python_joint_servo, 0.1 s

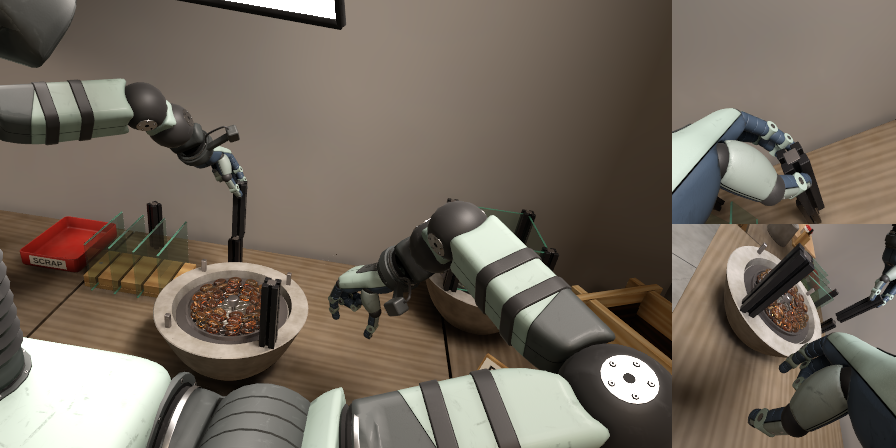R joints 171 73 27 121 56 -33 -95, 394 -283 1018, 0 0 -100, 51 86 0, 30, tips 13 10 105, 12 69 105, 5 36 62, -8 34 55. L joints 126 7 62 68 45 -10 2, 649 -32 1091, 8 -50 -86, -99 -16 0, 18, tips 13 -22 105, 20 -53 106, 5 -54 105, -8 -35 47. Torso joints 686. Base. Camera -181 -263 1490, 88 4 -47, 10 -99 11
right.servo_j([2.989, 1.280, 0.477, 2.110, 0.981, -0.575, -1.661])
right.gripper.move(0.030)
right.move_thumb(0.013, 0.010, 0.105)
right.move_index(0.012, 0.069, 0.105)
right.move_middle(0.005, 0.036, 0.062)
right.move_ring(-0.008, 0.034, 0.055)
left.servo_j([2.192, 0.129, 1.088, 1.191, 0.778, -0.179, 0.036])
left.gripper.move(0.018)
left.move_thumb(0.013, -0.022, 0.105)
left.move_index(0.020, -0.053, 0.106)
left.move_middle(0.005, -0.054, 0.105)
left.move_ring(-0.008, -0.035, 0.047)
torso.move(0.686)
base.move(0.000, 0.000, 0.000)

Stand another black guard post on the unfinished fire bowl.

right.gripper.move(0.031)
right.move_middle(0.005, 0.036, 0.061)
left.servo_j([2.232, 0.086, 1.143, 1.293, 0.803, -0.143, 0.119])
left.gripper.move(0.004)
left.move_thumb(0.014, -0.038, 0.100)
left.move_index(0.018, -0.043, 0.103)
left.move_middle(0.005, -0.046, 0.102)
left.move_ring(-0.008, -0.036, 0.047)
